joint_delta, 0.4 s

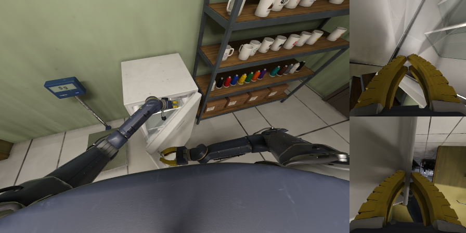R joints 31 40 -98 117 -19 -12 53, 271 41 755, 15 91 -38, -99 15 -1, 9. L joints 32 11 -51 83 57 -54 38, 637 -99 776, 42 -66 -62, 46 74 -49, 2. Camera 89 -10 1471, 54 -8 -84, -14 -99 0

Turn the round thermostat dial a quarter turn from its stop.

R498498500500500503500491 L527423486360485569437498
